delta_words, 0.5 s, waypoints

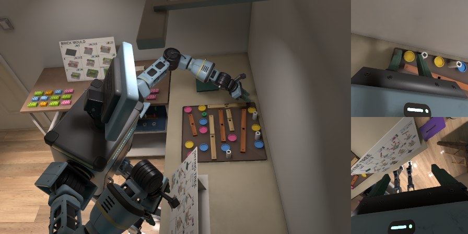R -164 871 367, 0 100 0, -40 0 -92, 110. L 283 1150 1112, 70 72 -1, -3 2 -100, 40. Base. Camera 1274, -9 75 66, 99 12 0

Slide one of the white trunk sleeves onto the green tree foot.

R right 0 L right 35 down 34 near 67 cw 1
